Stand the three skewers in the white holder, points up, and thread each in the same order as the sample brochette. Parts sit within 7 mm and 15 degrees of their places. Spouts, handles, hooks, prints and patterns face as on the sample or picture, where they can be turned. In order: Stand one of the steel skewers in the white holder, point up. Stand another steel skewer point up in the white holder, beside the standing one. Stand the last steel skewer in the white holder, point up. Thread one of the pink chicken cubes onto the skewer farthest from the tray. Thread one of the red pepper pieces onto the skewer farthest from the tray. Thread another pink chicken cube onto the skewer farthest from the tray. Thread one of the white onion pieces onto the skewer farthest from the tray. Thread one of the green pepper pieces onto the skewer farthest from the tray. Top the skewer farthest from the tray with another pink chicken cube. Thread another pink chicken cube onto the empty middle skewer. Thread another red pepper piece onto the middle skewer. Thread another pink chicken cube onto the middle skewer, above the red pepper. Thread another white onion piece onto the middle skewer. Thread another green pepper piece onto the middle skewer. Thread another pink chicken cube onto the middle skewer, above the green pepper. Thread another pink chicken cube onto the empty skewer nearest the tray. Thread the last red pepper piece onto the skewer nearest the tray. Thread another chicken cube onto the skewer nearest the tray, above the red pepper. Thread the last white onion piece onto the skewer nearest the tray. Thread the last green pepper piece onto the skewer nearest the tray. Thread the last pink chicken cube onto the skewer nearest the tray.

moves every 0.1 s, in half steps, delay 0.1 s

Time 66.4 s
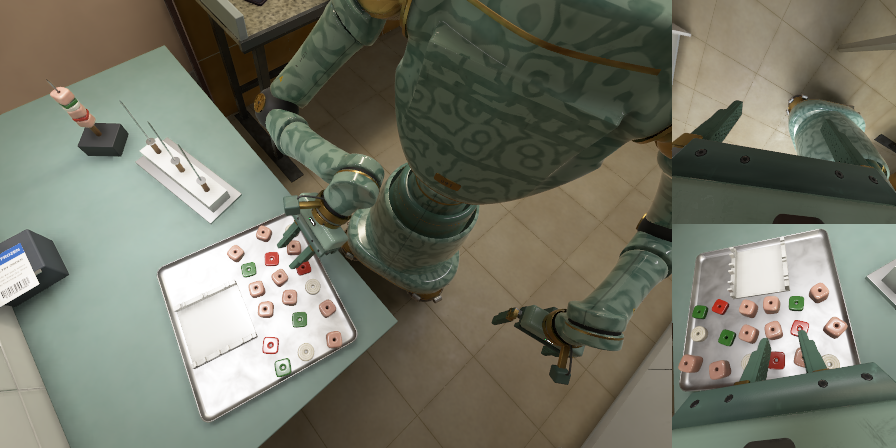C565 R484649299446577466444498583039e474630375 L615686270500600500415500553110e670634316

R568502419512490476500
R559502431509490479500
R546502446508492485500
R525500471504496491500
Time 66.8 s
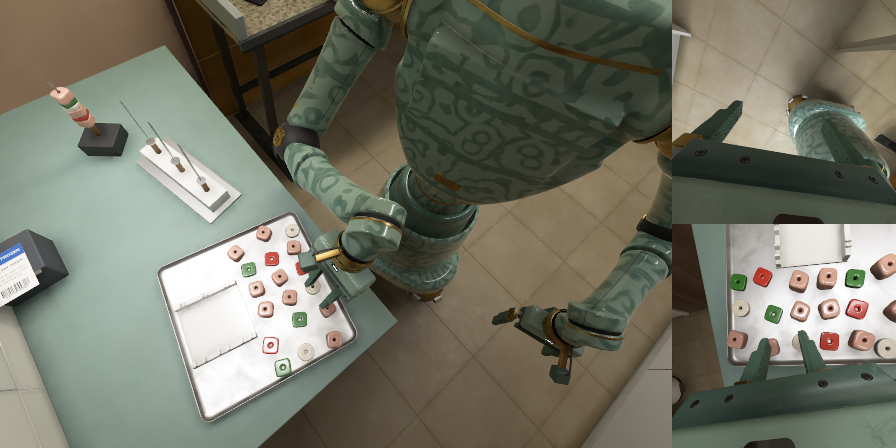C565 R499650282463588470438500578039e485630355 L615686270500600500415500553110e670634316

R507500492
hold
hold
hold
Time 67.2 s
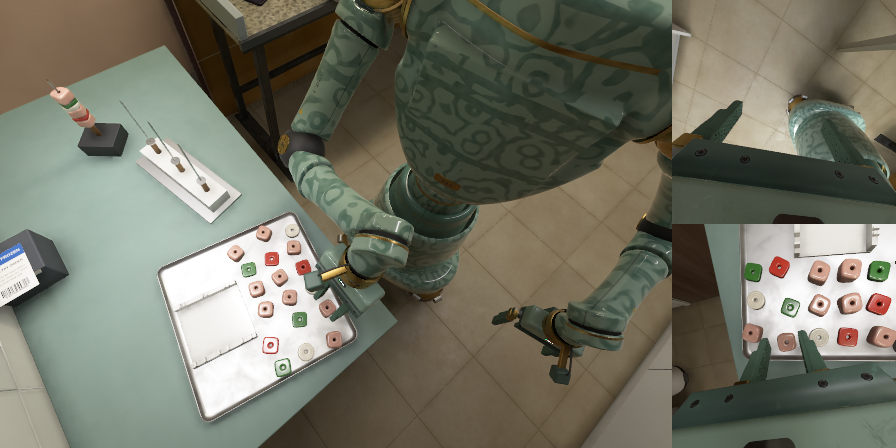C565 R502650278467590472436501577039e487628351 L615686270500600500415500553110e670633316

hold
hold
R498500501
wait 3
R500520500
R500540500
